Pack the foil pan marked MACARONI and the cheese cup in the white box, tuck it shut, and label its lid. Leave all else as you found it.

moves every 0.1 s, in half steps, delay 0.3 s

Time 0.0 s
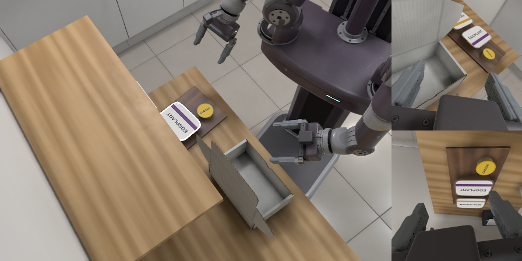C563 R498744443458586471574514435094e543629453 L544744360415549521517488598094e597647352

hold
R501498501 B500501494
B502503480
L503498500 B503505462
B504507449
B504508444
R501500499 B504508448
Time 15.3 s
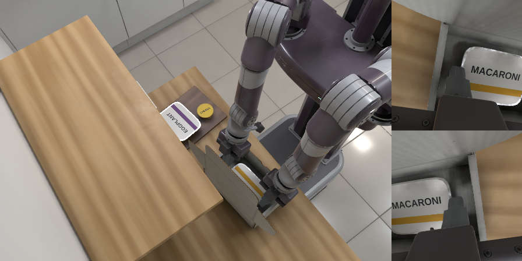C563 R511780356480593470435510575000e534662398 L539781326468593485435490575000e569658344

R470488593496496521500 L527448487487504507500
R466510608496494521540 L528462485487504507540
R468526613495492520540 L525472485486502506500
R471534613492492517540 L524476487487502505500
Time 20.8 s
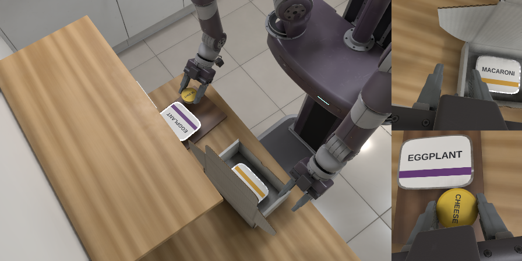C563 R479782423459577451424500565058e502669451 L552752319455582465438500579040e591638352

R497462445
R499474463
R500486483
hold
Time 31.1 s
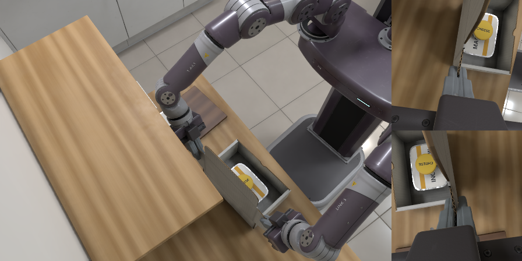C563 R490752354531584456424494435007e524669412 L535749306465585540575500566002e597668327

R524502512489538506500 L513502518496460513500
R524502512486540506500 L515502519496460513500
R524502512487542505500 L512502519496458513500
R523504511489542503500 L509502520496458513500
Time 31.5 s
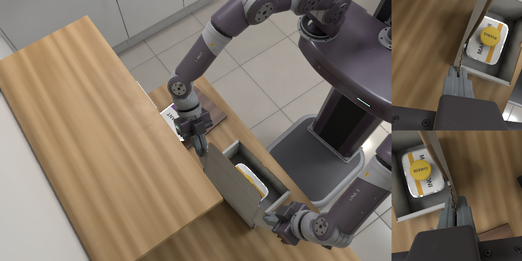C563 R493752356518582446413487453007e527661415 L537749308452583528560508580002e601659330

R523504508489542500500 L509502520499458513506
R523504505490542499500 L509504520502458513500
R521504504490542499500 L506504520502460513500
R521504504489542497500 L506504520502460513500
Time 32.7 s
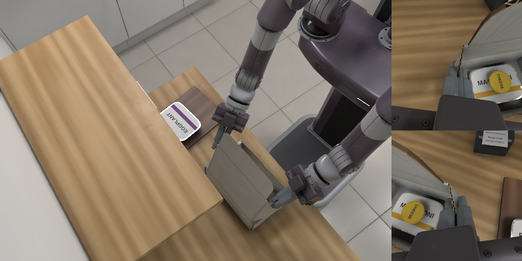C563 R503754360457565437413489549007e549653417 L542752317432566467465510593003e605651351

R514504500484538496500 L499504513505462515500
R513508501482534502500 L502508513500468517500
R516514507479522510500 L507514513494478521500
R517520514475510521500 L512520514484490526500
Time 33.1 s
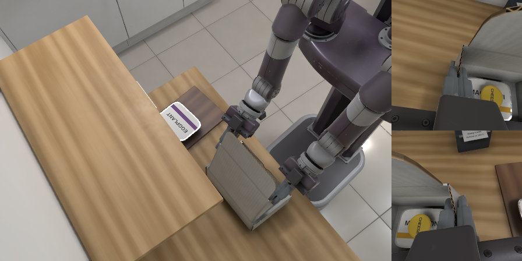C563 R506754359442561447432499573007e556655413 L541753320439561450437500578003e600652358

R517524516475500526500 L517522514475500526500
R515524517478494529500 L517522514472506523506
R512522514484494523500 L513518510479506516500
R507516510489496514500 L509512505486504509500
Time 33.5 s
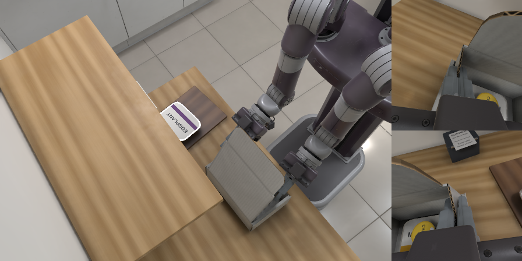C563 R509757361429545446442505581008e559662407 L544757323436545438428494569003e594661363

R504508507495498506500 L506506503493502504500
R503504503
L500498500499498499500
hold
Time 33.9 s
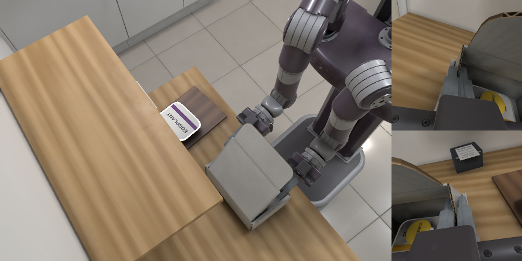C563 R511761363425528439438503578007e558676403 L546760325429528436432496573003e589674363

hold
L499498499500498500523
hold
hold
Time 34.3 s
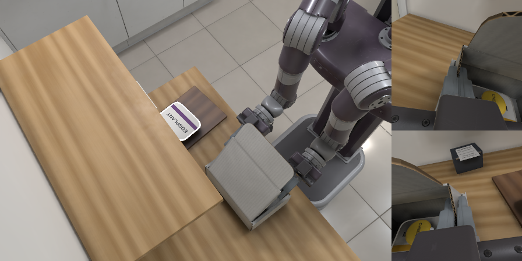C563 R511761363425527439438503578007e558677403 L546760325429528436432496573003e589676363

hold
hold
L503498503
L506496505
L512494511
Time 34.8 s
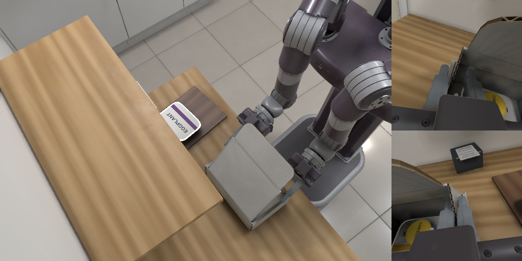C563 R511761363425527439438503578007e558677403 L546760325429528435431496573026e589675363

L519490518500502500500
L528486526499506499500
L532484527494512497500
L530484523490522496500
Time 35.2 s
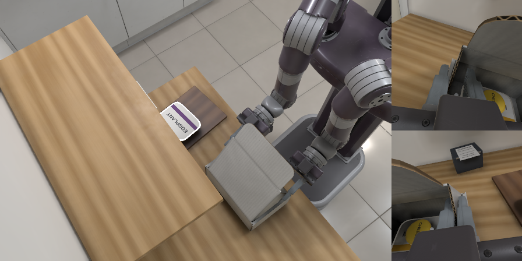C563 R511761363425527439438503578007e558677403 L548759326429528435432496573026e589675364

L526484516487530493500
L519484507483538492500
L514484502480544492500
L513484498479544494500
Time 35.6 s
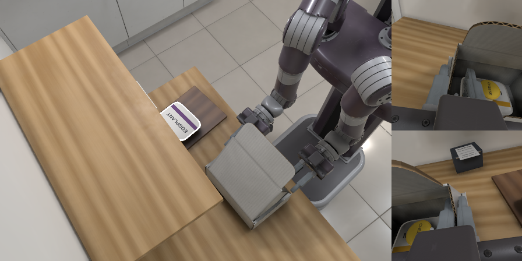C563 R511761363425528439438503578007e558677403 L554756332422527443441502581026e592673364

L510482495477546495500
L510482493474546495500
L508482491474548495500
L507482490474548498500
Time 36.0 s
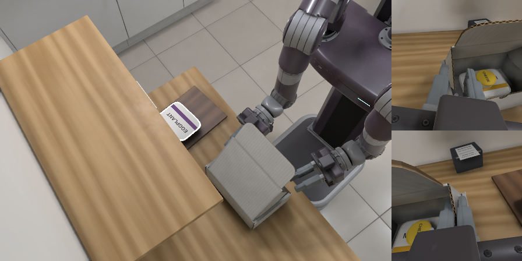C563 R511761363425528439438503578007e558677403 L557754332411526462465515593026e601671349

L507482487473550499500
L505480486473550499500
L504480484475550501500
L501480484476550502500
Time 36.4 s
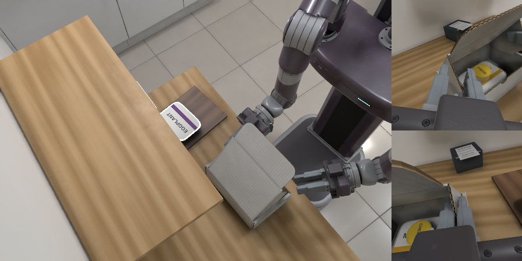C563 R511761363425528439438504578007e558677403 L558749330403524494503535593026e614667335

L500478486477550503500
L498472493479552505500
L497468497482552508500
L497468503486546512500
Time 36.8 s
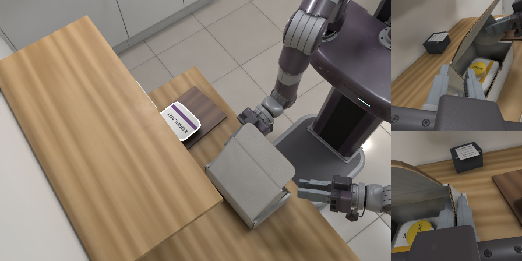C563 R512761363425528440438504578007e558677403 L559745326407525526536552578026e621665328

L496472507490538510500
L497478509493528507500
L499484510497518506500
L499490507499508504500
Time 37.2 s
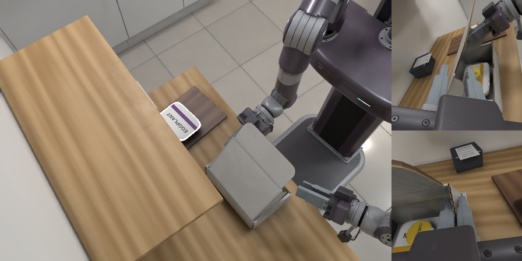C563 R512761363425528440438504578007e558677403 L558739325420524555556564553026e620665324

hold
hold
L500498503500500500500
L499500504500500500496
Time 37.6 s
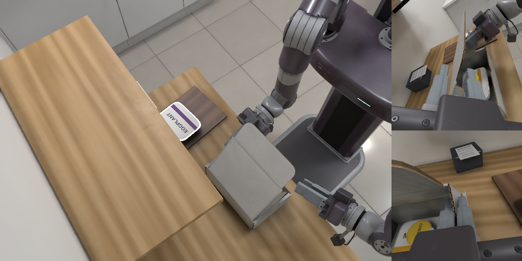C563 R512761363425528440438504578007e558677403 L558736326426523563559567545026e619666323

L495500511
L488500522500498500500
L480502533501496499497
L473506543501496499500
L470508540500496500497
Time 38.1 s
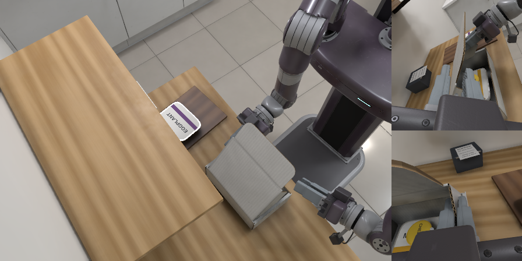C563 R512761363425528440438504578007e558677403 L557737328426523563559567545022e618666324

L470508532
L475504523500500500497
R499500501500500500519 L485502516
L493502507500500500497
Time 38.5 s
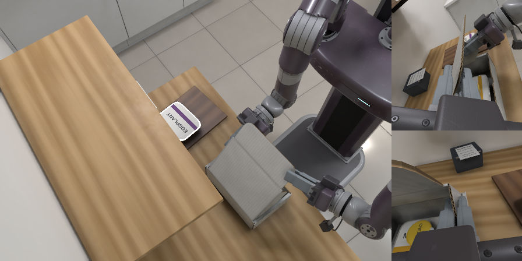C563 R512761363425528439438504578007e558677403 L550738336424523561558566547016e614665328

R500498500
L500498503500500500497
hold
L503498503
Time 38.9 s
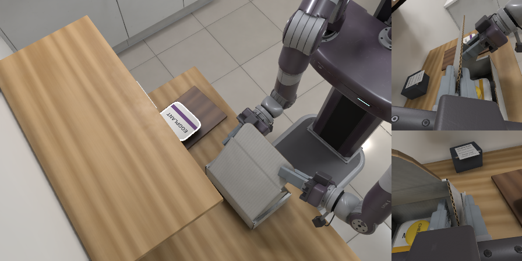C563 R511762363425528440438503578026e558677403 L547739338425523562558566547010e611666329

R502498504
R510496510
R519492518 L503500503499500501500
R529488536 L503500503496500504500
R535488550501500499500 L503500503493500507500
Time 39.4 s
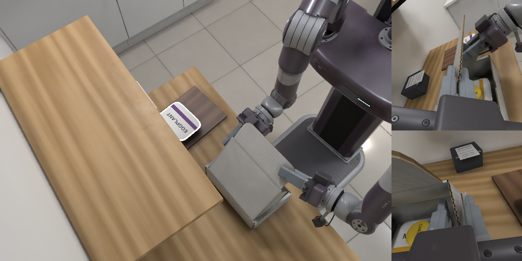C563 R511761363425528440438504578026e558677403 L547739338424523561558566547007e611666329

R537498554510498495500 L503500503493500507500
R537510551521496492500 L503500503492498509500
R539522537534492485500 L503502503493498510500
R544526523543488480500 L503502503492500512500
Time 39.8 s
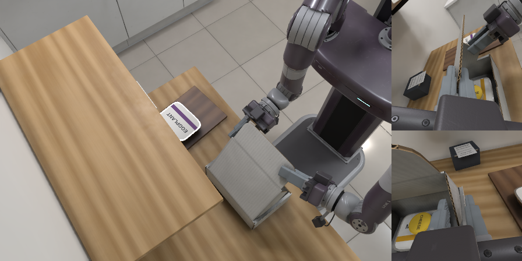C563 R517760370426529440438504578026e561674405 L547739338424522561556569545007e611666329

R553520514549484480500 L503504503489500512500
R557510507550478479500 L504504504488500516500
R559498501549472480500 L504506504482500522500
R562484498545466485500 L504508504479500525500
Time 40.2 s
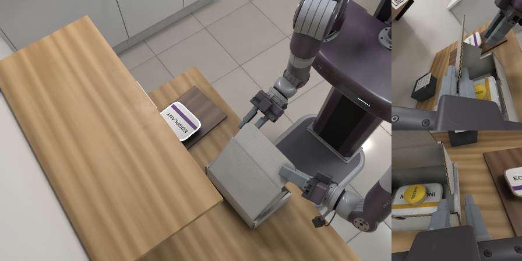C563 R526764378433549444433492574026e564666407 L548740339422520559551575542007e612667329

R563470494541458492500 L504510504478500526500
R559462490535454500540 L503510506477500528500
R553458482529452508540 L503510506477500528500
R547456476524450515540 L503510506478500529500
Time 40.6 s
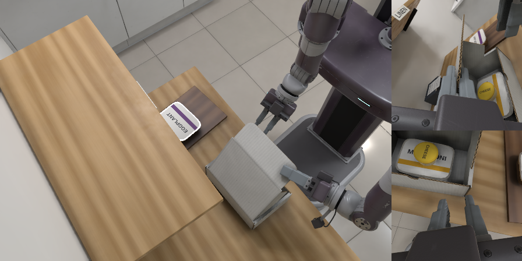C563 R537764378449573454420480557026e570651410 L549741339420516558541585533007e612670329

R539458473519450524514 L502510504478500529500
R532464469514450529500 L502510504477500528500
R524474465512452534500 L502510504477498528500
R516484463510456537500 L502510504477498528500
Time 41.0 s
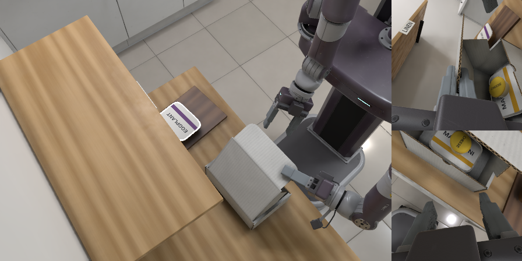C563 R551755375461582459408465515066e577640414 L549744340417508556520597517008e612676328

R510494460508458541500 L500510503477500528500
R506504459507460542500 L500510503477500528500
R502512460505464541500 L501510501478500529500
R498518465504470537500 L499512501478500529500
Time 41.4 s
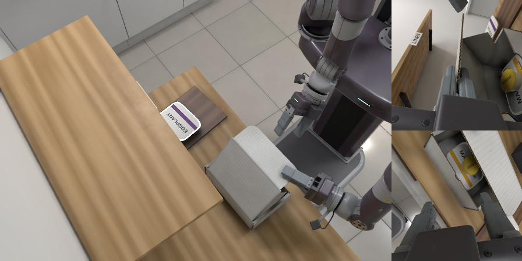C563 R556749368458578453418446483070e583638412 L550746340416501555503600503008e612682327

R498516476504478528500 L499512501477500528500
R500510486503486517500 L499510501477498528500
R500504494500492508500 L497508500477498528500
L497508500477500528500
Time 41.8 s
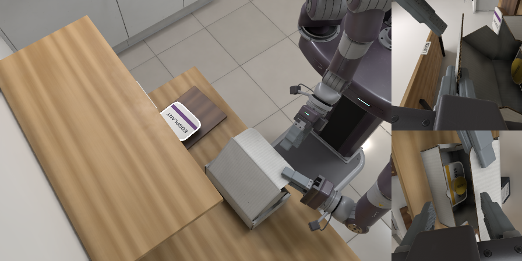C563 R556752358450565443450424458070e586646402 L550750340417491556479597484008e611690326

L497508500478500526500
L497508500481500523500
L497506500486500517500
L499502501490498510500
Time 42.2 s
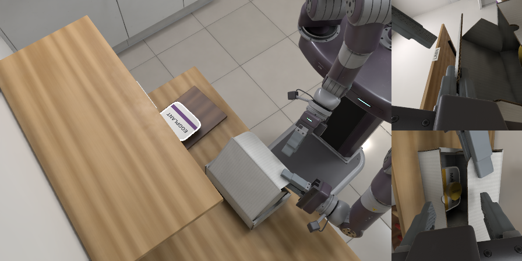C563 R556753356448561440460421454070e587649399 L549752340420484557461586469008e610697326

L500500503
L500498503497500503500
hold
L500498503
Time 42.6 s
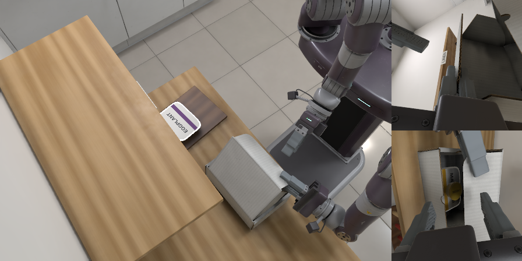C563 R556753356448561440460421454070e587649399 L548754339422480559450577460007e609702326

hold
hold
R500498503
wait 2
R494504497
R490512490500502500500
R485522481
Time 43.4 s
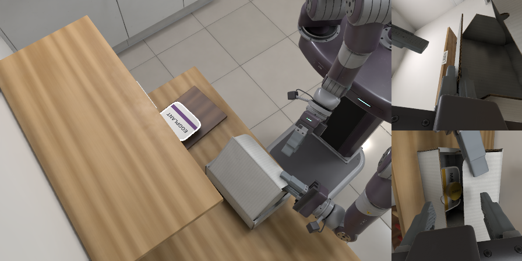C563 R556753356448561440460421454070e587649399 L548754339422479559450577460007e609702326

R481528476
R482524478
R485518483
R490512490
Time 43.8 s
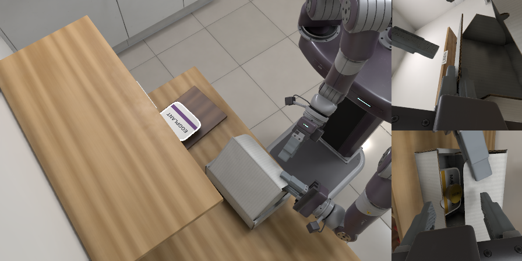C563 R553757352448561441459421454070e585652396 L548754339422479559450577460007e609702326

R496506496 L502498504497500500507
R497502500
hold
L500498503500500500500
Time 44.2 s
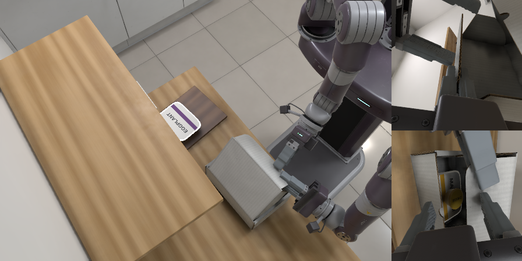C563 R550761348448561441459421454070e582657392 L548754339422480559450577460007e609702326

hold
L501498501
L506498500
L515500492
L525502482
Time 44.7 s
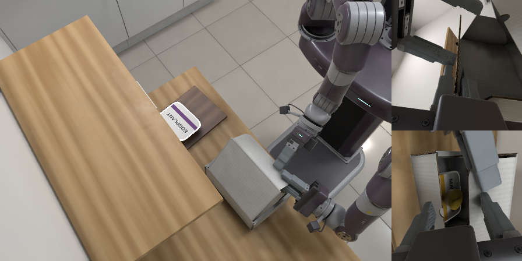C563 R550761348448561441460421454070e582658392 L549754339422480559450576459014e609702326

L527504468497502497500
L523502453491504492500
L501494441484508485500
L475484433480512481500
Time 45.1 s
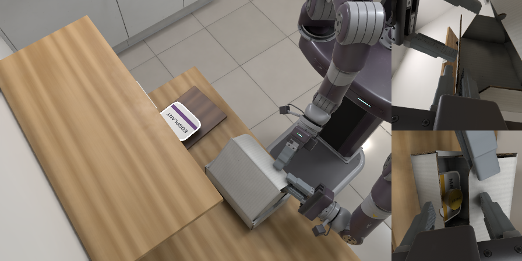C563 R550761348448561441460421454070e582658392 L553754336422480559450576459014e612703324

L447474439478512474500
L425470451478512471540
L409472471481512471540
L402484493484512471540
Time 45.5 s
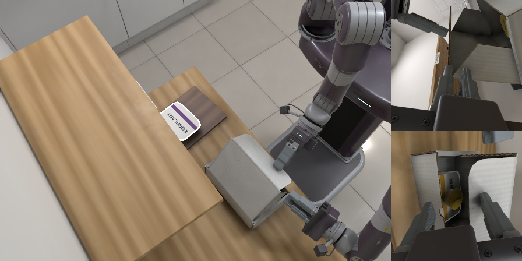C563 R550761348447561441459421454070e582658392 L551753322425497566456577454014e615700319

L406508513488510475534
L412534527491508478500
L429560535495506479500
L447576535500504483500
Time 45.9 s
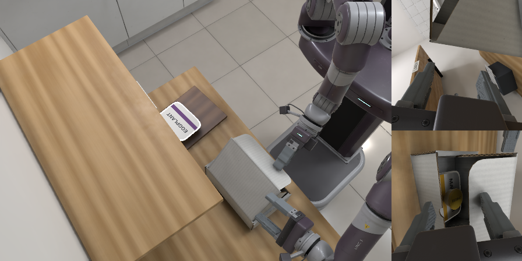C563 R550761348448561441460421454070e582658392 L531749316434522572468579447080e605696319

L467576532501500487500
L482568525501498490500
L493546513
L500528508501498499500
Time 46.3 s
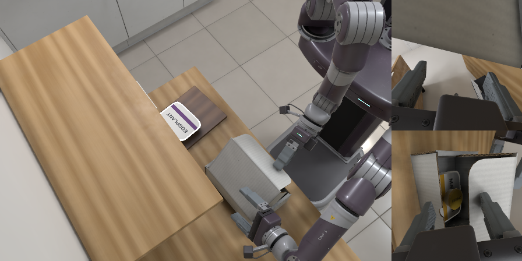C563 R550761348448561441460421454070e582658392 L518762323442533575477581447088e595713323

hold
hold
L500500503
hold
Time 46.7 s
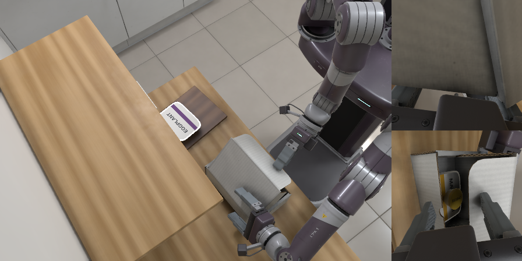C563 R550761348448561441459421454070e582657392 L516771325443534575480583447088e595726326

hold
L506498503504498496500
R499502501 L511500503507498493500e500478494
R496506499 L516500501505498491500e497468489
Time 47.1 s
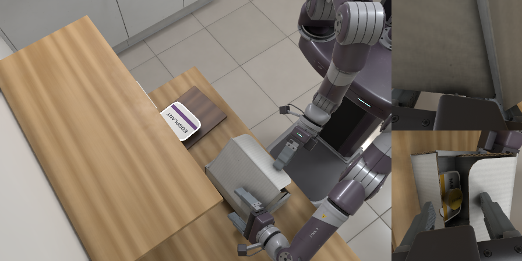C563 R550761348448561441459421454070e582658392 L516772325443534575480583447088e595727326

R490512496501502499500 L517500502e497466489
R487520493 L513500504499502501500
R486526492 L509500505495504509500
R487528493 L509502508492506512500
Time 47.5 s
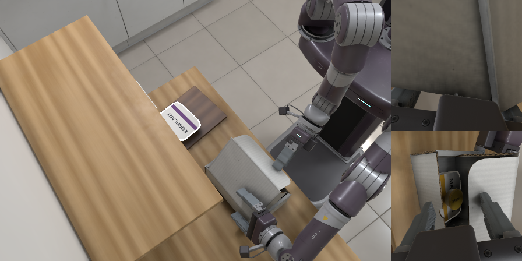C563 R550762348447561441459421454070e582658392 L518772325443534575485586450088e594723325

R493528496 L512502508488508513500
R500530503 L513502510486510515500
R504530504 L513504510486510517500
R507528507 L513504510485510519500
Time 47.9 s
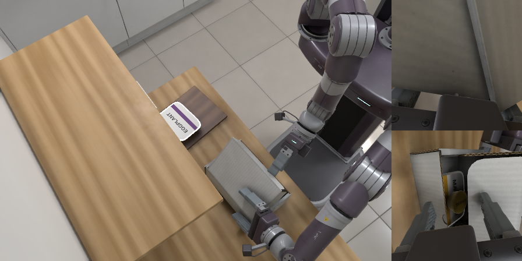C563 R547768346447562441459421454070e579663388 L519772325443533575479582447089e594718324

R510524510 L514506508484512520500
R515514514 L516506509484512520500
R519502518 L513508510484512520500
R522484523 L510512510484510517500
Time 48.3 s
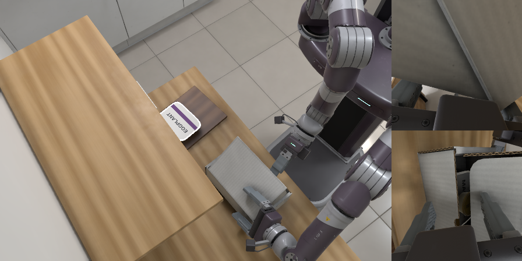C563 R548775347447562442459421454069e580670385 L521772326443534575466573441089e594715324

R521470528497498500500 L507514510485508516500
R511458529497488500500 L506514508486508515500
R499452533500482500500 L502510507486510515500
R487452534500482500500 L502510507486510515500
